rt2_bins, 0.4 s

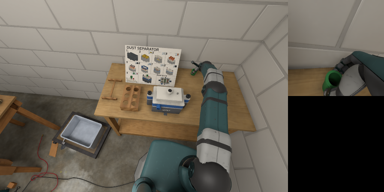R 865 40 38, 13 31 -94, 92 -40 0, 39, tips 15 18 124, 21 72 125, 4 72 125. Base. Head 21 58. Camera 4 197 826, 49 19 -85, 35 -94 0

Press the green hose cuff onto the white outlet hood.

0 128 128 131 128 128 128 205 129 147 122 127 115 125 129 122 126 128 128 128 128 128
